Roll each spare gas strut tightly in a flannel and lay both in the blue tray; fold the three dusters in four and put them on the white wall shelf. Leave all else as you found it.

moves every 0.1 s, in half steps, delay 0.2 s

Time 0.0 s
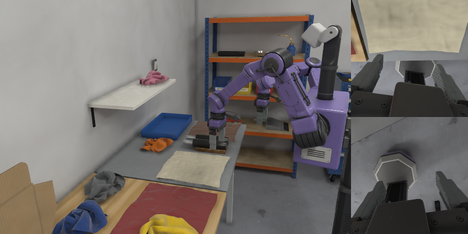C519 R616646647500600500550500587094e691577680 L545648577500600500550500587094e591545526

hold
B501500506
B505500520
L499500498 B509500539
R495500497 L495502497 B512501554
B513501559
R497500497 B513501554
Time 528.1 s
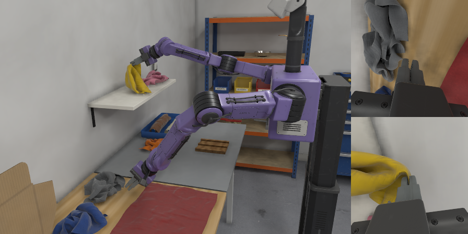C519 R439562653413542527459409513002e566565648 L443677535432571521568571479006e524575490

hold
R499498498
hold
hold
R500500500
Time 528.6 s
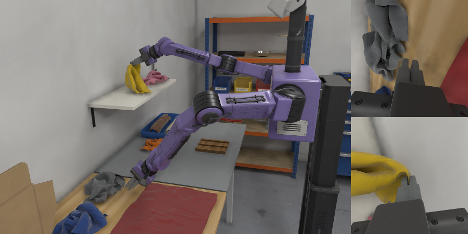C519 R439562652413543527459410513002e566564648 L443677535432571521568571479006e524575490

hold
hold
hold
hold
hold
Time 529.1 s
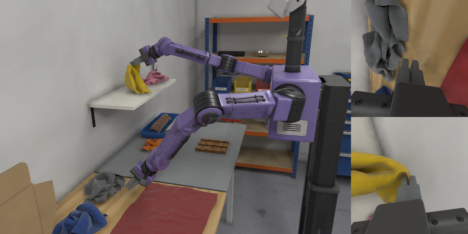C519 R439562652413543527459409513002e566564648 L443677535432571521568571479006e524575490

hold
hold
hold
hold
hold
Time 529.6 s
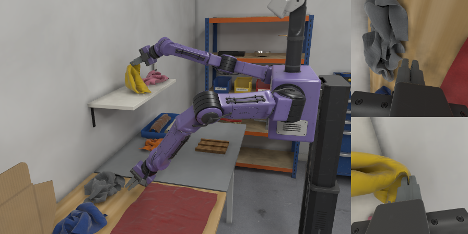C519 R439562652413543527459410513002e566564648 L443677535432571521568571479006e524575490

hold
hold
hold
R517470495499500498500 L487502504
R533442490499500496500 L473506508
R550420485498500492500 L464506511
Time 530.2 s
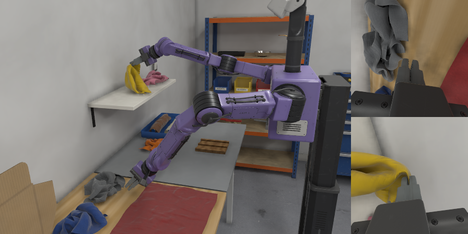C519 R439562652413543527459410513002e566564648 L443677535432571521568571479006e524575490

R557422483497500490500e515468514 L462504512
R564432478497500490500e517474520 L463504509
R569442473497500490500e518480526 L464502511
R574454469497500489500e521482529 L467502510
R578460468497500489500e524482530 L469500509
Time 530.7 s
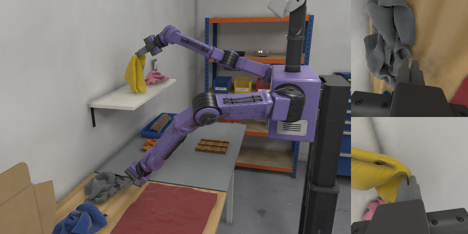C519 R448548649416547526455412514002e569559651 L436678537432571521568571479006e523578497

R582464467496500487500e522480525 L471498507
R579466465497500489500e521482521 L471498509
R557476474497500490500 L480498508
hold
L497498503500500500497
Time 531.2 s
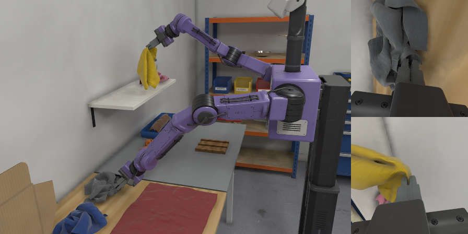C519 R464539642419554525449416516002e574555657 L429678539432571521568571479006e524582506

hold
L500500500500500500507
R502500499
hold
hold
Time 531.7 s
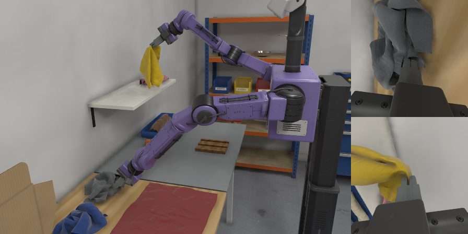C519 R468538641421556524447417517002e574554658 L428678540433571521568571479004e524583508

hold
hold
hold
hold
hold
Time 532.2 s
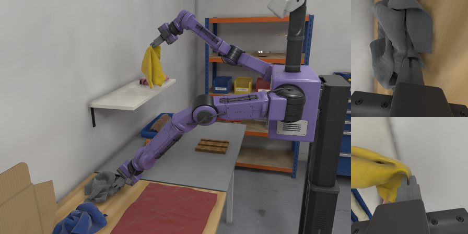C519 R468538641421556524447417517002e574554658 L428678540432571521568571479004e524583508

hold
hold
hold
hold
hold
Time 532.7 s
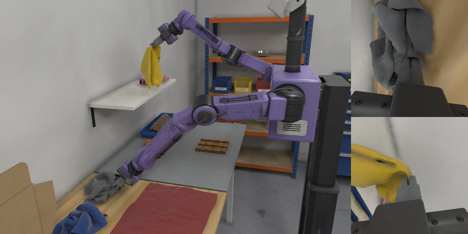C519 R468538641421556524447417517002e574554658 L428678540432571521568571479004e524583508

hold
hold
hold
hold
hold
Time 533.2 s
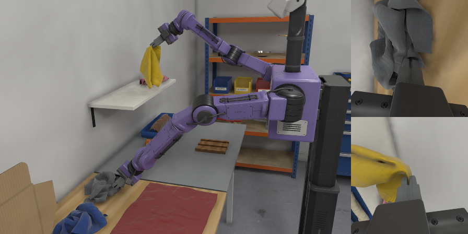C519 R468538641421556524447417517002e574554658 L428678540432571521568571479004e524583508

hold
hold
hold
hold
hold
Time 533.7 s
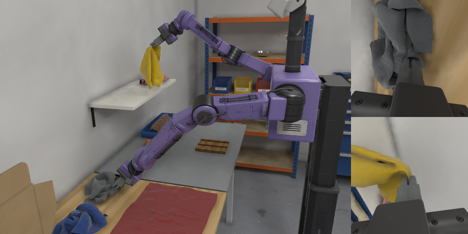C519 R468538641421556524447417517002e574554658 L428678540432571521568571479004e524583508

hold
hold
hold
hold
hold
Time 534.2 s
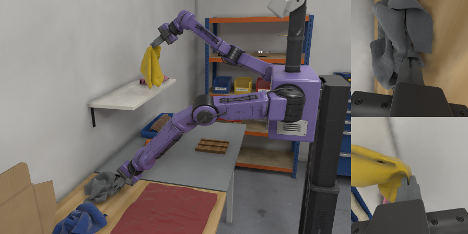C519 R468538641421556524447417517002e574554658 L428678540432571521568571479004e524583508

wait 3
L487500498
L474500495
L465500494
L463500496
L473498502
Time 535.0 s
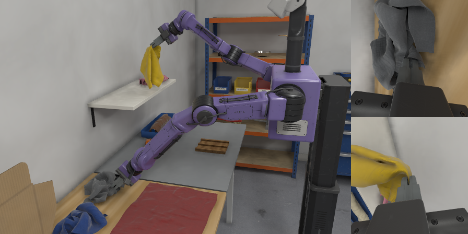C519 R468538641421556524447417517002e574554658 L426678539432571521568571479004e524584510

hold
hold
hold
hold
hold
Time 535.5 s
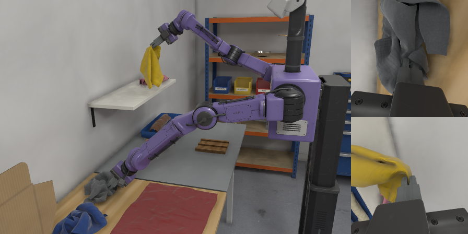C519 R468538641421556524447417517002e574554658 L421678539433571521568571479004e526590516

hold
hold
R518502490499500498500 L526498490500498500500
R536504481498500494500 L550494487
R551506474500500492500 L570484491
R556508471499500490500 L575472500504502499506
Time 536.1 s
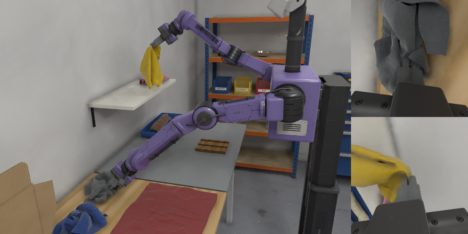C519 R469538641421556524446417517002e575554658 L422678539432571520568571479004e525589515

R556512471497500490500e512502517 L574462503512506490500
R553518474497500490500 L572458503523508478504
R550522472498500492500 L570452502531508470500
R551522470498500492500 L571450499533506465505
R553522467498500492500 L570444497533506465500
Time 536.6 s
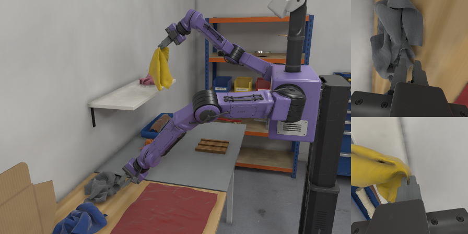C519 R480540635424561523442421518002e578554663 L437673537436573525571569482014e524574495

R555522467498500492500e513500515 L572442495533508465506
R553524469498500492500 L569440494533508465500
R551524470498500492500 L570442496533508463505
R550526470498500492500 L568442498533508463500
R548524471498500492500 L568446502533508463503
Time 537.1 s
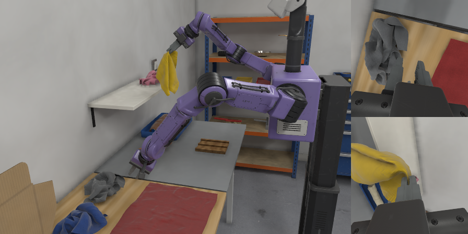C519 R491545628427564523438424519002e581553666 L451661538456577546584553492025e528558488

R546524472498500492500e511496509 L566450511534512467500e513468502
R542524475 L565454520535518471504e509480503
R537526476498498494500 L563458529534522473500e503492503
R533526479 L560462534534524475504e500498506
R531526478498500494500 L560464534534524475500e495506504
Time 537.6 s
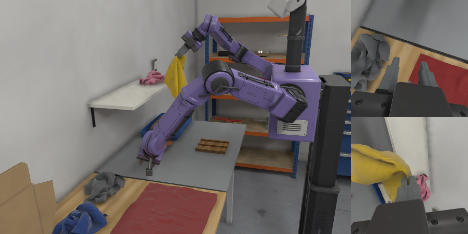C519 R501550622430568522435427520002e584552669 L466650540478572566594533495037e532549487

R531526478 L563464535534526475504e493512504
R533526477498500494500 L563464535536526474500e494514506
R533526477 L563464535537526476504e490516516
R533524479499500496500 L561462536535524477500
R532526480499500496500 L560462534535524477503e490520509
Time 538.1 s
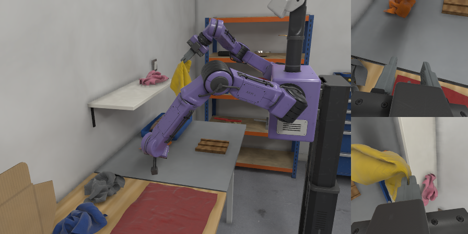C519 R507556617432570521433429521002e586552670 L479642547503555584597518484045e531550487

R532526480499500496500 L560460534534524475500e490522509
R533526477498500494500 L562462531534524475504e488524516
R533524477 L560460532535524477500e488526514
R533524479499500496500 L560462532535524477504
R533526479499500496500 L560460532535524477500
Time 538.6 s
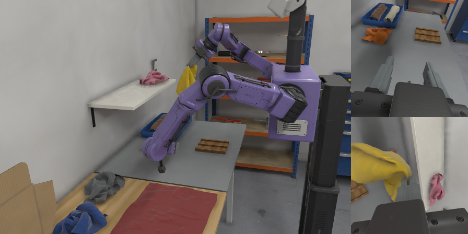C519 R514561613434572520431431521002e587551671 L492634554526530592595507471056e529553490

R532524480499500496500 L557462529533524477500
R523518485499500496500 L539472519524518484500
hold
hold
hold
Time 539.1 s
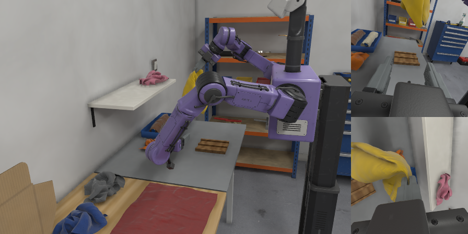C519 R521566609436574520429433522002e589549671 L503627561544502590590501456060e527559491

hold
hold
hold
hold
R500498500
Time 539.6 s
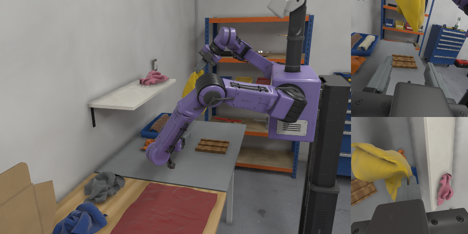C519 R521567608436574520429433522002e589549671 L504626561545500589589501455060e527560491

hold
hold
hold
hold
hold
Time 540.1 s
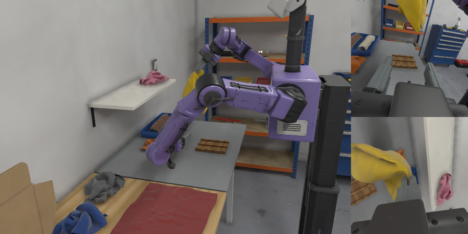C519 R521566608436574520429433522002e589549671 L504626561545500589589501455060e527560491

hold
hold
hold
hold
hold
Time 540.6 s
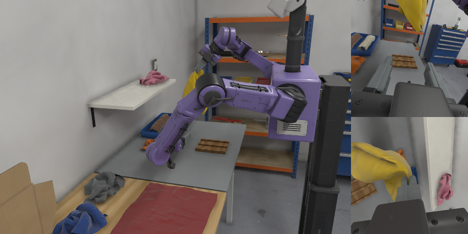C519 R521566608436574520429433522002e589549671 L504626561545500589589501455060e527560491

hold
hold
hold
hold
hold
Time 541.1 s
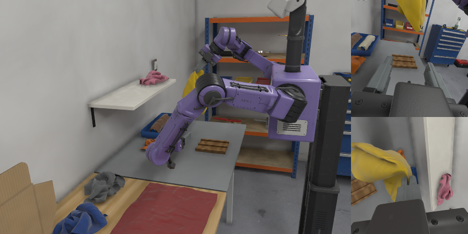C519 R521566608436574520429433522002e589549671 L504626561545500589589501455060e527560491

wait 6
L499498504501498502500
L495498510503494503500
L487496519505492509500
L481494527506488513500
L473490533508482519500
L465488542509478522500
L456486549508472527500
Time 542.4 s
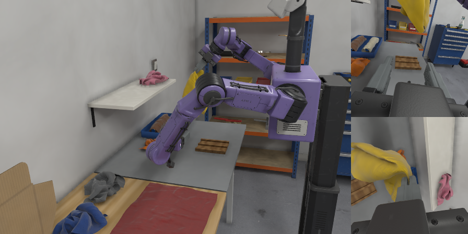C519 R521566608436574520429433522002e589549671 L502626563542500591591505458060e527560491

L449484553508468527500
L442480557507464529500e501492504
L434478560505460530500e502490501
L426478560500456529500e503488503
R502500499 L421478557498452528500e504486505
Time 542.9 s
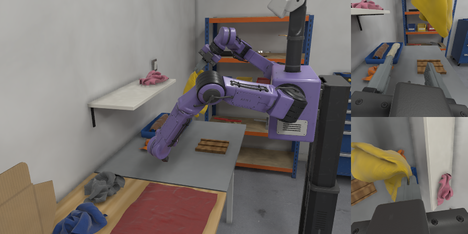C519 R521566608436574520429433522002e589549671 L493623574523500597594524477060e527559493

L417480557493448525500e504486507
L417484550490446522500e504484507
L420490545484446515500e505484509
L426498539478448509500e505482509
L437508534471450500500e505482511
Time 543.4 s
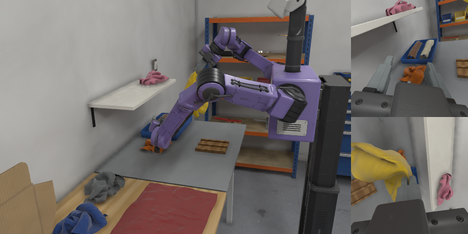C519 R521566608436574520429433522002e589549671 L477618586489503599590543508060e527556494

L454518527466456491500e507480508
L474528525461462482500e507480508
L501538523457472475500e507480508
L527546521457482467500e507480510
L556552519455492461500e507482510
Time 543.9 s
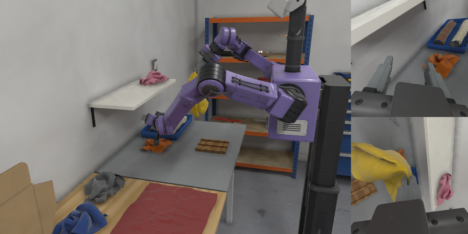C519 R521566608436574520429433522002e589549671 L464620593457522588583548529060e528553496

L581558513454502453500
L604564504455514449500e507486508
L620566491458524444500e503492503
L631564477464532442500e499500498
L638558465471536440500e499502496
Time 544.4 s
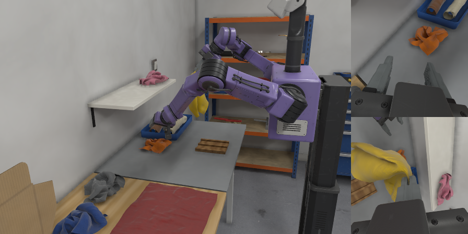C519 R521566608436574520429433522002e589549671 L475631597464560572593531520060e530549499

L636550452481540439500e496508493
R500500500 L629538448492542438500e495512491
L618520449505542440500e493518490
L605502454519540444500e495518489
L590482458530536449500e494518487
